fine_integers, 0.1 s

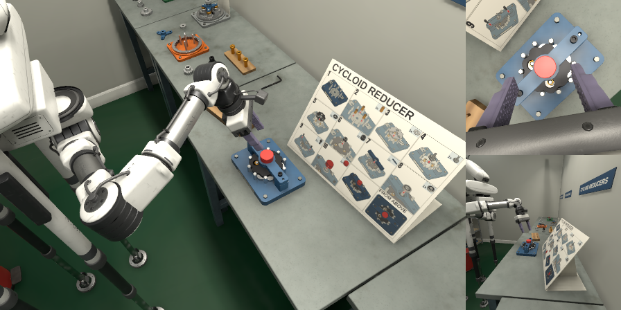R 681 -197 164, 40 -23 -89, -49 -87 0, 65. Base. Camera 411 -754 846, 21 60 -77, 90 -42 -9
68137,-19740,16410,28455,-7459,6884,6476,0,0,0

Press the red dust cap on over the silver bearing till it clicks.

65347,-18423,19399,28453,-7462,6867,7069,-9,-24,-1
